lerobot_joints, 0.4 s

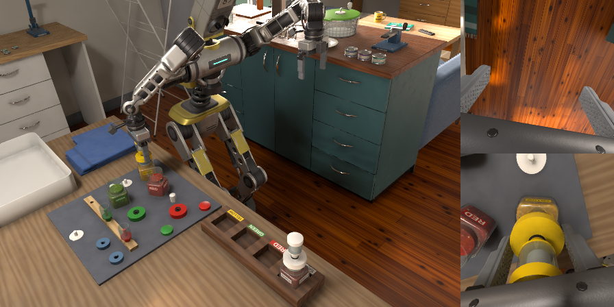R joints 128 3 110 136 74 49 -28, 171 -446 111, -1 0 -100, -99 13 0, 59. L joints 128 26 -109 77 -57 98 -133, 475 141 331, 0 0 -100, 0 100 0, 110. Torso joints 331. Base. Camera 1327 -933 894, -66 51 -56, 65 76 -8
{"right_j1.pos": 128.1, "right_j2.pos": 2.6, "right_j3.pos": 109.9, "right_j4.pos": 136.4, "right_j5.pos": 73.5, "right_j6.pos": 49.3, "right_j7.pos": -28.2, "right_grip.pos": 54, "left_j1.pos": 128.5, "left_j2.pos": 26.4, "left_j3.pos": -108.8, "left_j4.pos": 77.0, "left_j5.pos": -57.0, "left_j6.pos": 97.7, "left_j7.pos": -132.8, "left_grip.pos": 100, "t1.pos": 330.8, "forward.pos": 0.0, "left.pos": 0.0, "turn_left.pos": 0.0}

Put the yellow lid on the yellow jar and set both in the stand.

{"right_j1.pos": 121.9, "right_j2.pos": 1.0, "right_j3.pos": 108.0, "right_j4.pos": 136.2, "right_j5.pos": 77.6, "right_j6.pos": 55.1, "right_j7.pos": 20.4, "right_grip.pos": 45, "left_j1.pos": 128.4, "left_j2.pos": 26.4, "left_j3.pos": -108.8, "left_j4.pos": 77.0, "left_j5.pos": -57.0, "left_j6.pos": 97.7, "left_j7.pos": -132.8, "left_grip.pos": 100, "t1.pos": 331.2, "forward.pos": 0.2, "left.pos": 0.0, "turn_left.pos": 0.0}
